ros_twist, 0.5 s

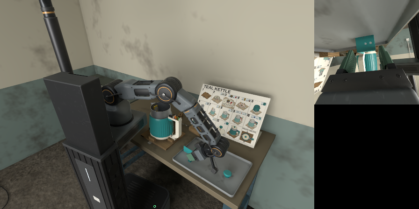R 128 -421 56, 23 67 -71, -95 33 0, 59. Base. Camera -554 -617 736, 76 45 -47, 48 -87 -6

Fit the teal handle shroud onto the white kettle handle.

twist: {linear: {x: 0.001, y: -0.001, z: -0.014}, angular: {x: 0.00, y: 0.00, z: 0.00}}
gripper: {position: 0.019}
cmd_vel: {linear: {x: 0.000, y: 0.000}, angular: {z: 0.000}}
